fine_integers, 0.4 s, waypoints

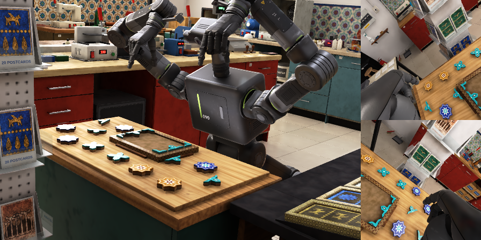R 422 -112 260, 0 0 -100, 100 0 0, 72, tips 15 -12 123, 15 105 124, 6 44 75, -10 40 66, -21 39 60. L 460 249 327, 0 0 -100, -100 0 0, 72, tips 15 12 123, 15 -105 124, 6 -44 75, -10 -40 66, -21 -38 62. Base. Camera 1459 1096 489, -69 -67 -26, -71 70 7
42246,-11185,25982,-22209,-22201,38,7154,1512,-1222,12301,1507,10503,12379,608,4361,7462,-1012,3958,6649,-2117,3866,5972,46001,24896,32661,22193,-22200,-13,7163,1513,1223,12301,1505,-10504,12378,594,-4377,7468,-960,-4014,6646,-2119,-3827,6164,0,0,0

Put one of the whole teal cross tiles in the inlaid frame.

45276,-10269,23540,-22061,-22348,44,4370,1531,603,12462,1509,8139,12562,600,4366,7474,-1018,3971,6619,-2051,3862,6007,46831,24472,29838,22188,-22197,-21,4384,1533,-599,12461,1508,-8140,12562,638,-4340,7464,-949,-4012,6616,-2067,-3866,6042,-9,3,-2
